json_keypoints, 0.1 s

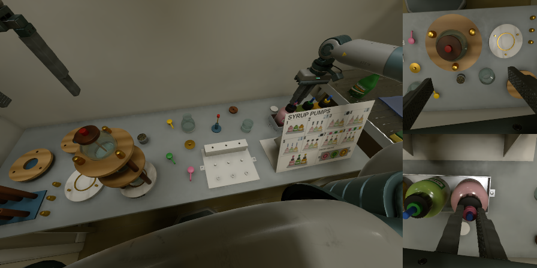R 532 -630 981, 0 0 -100, 20 98 0, 22. L 455 257 1281, 0 0 -100, 0 100 0, 128. Base. Head -15 55. Camera 124 -20 1484, 55 -15 -82, -26 -97 0
{"right": {"points": [531.5, -629.9, 1101.1, 527.5, -650.5, 981.1, 536.0, -609.3, 981.2]}, "left": {"points": [454.9, 257.3, 1400.7, 454.5, 331.4, 1280.7, 454.7, 183.4, 1280.6]}, "base": [0.0, 0.0, 0.000], "head": [-0.263, 0.961]}

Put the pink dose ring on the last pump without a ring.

{"right": {"points": [531.5, -630.3, 1086.0, 528.0, -648.8, 966.0, 535.7, -611.6, 966.0]}, "left": {"points": [454.7, 257.5, 1400.7, 454.4, 331.5, 1280.7, 454.6, 183.5, 1280.7]}, "head": [-0.264, 0.961]}
